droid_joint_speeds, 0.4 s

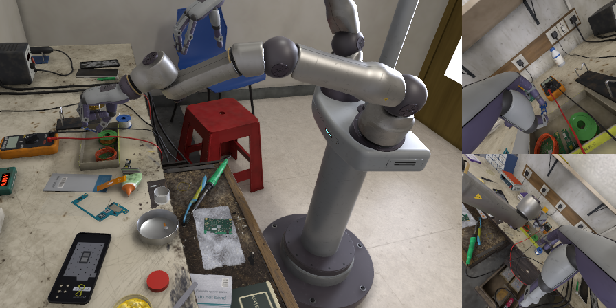R joints -33 31 95 -36 31 27, 558 0 261, 0 0 -100, 89 46 0, 106, tips 16 -12 136, 28 115 137, 6 116 138, -18 116 134. L joints -4 70 54 -96 19 85, 854 176 90, 33 3 -94, -94 -10 -33, 1, tips 16 -33 137, 24 -70 138, 5 -32 79, -11 -28 71. Camera 590 1028 613, -12 -81 -58, -99 9 7

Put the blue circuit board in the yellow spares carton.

[0.00, 0.00, 0.00, 0.00, 0.00, 0.00, 0.00, 0.000, 0.000, 0.000, 0.000, 0.000, 0.000, 0.000, 0.000, 0.000, 0.000, 0.000, 0.000, 0.04, 0.10, -0.07, -0.08, -0.08, 0.01, 1.00, 0.000, 0.006, 0.002, 0.000, -0.005, 0.002, 0.000, -0.003, 0.015, 0.000, 0.001, 0.015]
